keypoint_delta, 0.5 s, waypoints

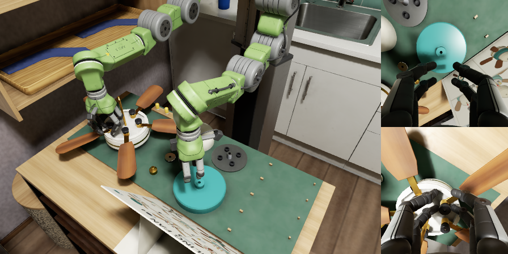R -308 677 708, 0 100 0, -100 0 9, 23, tips 19 -18 147, 18 20 146, -18 20 147, -18 -19 147. L -18 647 496, 0 100 0, 22 0 -98, 31, tips 19 23 146, 18 -23 147, -18 -24 147, -18 23 146. Base. Camera 786, -2 69 72, 100 3 0

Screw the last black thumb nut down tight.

R488501507470500488529500511t500524489i500467484m500465482r500534482 L500500500501501496499501505t500501501i500500500m500500500r500500500 B500500500
